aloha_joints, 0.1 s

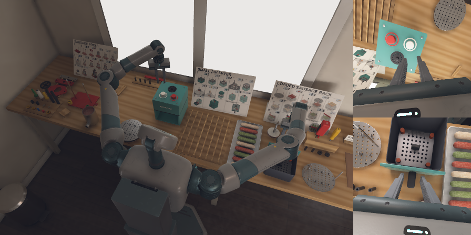R joints 93 49 -109 46 -77 99 -2, 621 -595 87, -35 1 -94, 4 100 0, 50. L joints 108 34 -90 75 102 -103 -112, 693 256 318, 0 0 -100, -43 90 0, 31. Torso joints 669. Base. Camera -394 -299 1446, 57 24 -78, 34 -94 -4
[1.882, 0.597, -1.577, 1.312, 1.782, -1.796, -1.958, 0.24, 1.621, 0.849, -1.903, 0.799, -1.352, 1.733, -0.040, 0.39, 0.669, 0.000, 0.000, 0.000]

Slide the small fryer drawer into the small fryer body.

[1.882, 0.597, -1.577, 1.311, 1.782, -1.796, -1.958, 0.24, 1.601, 0.851, -1.902, 0.801, -1.351, 1.713, -0.041, 0.39, 0.668, 0.000, 0.000, 0.000]
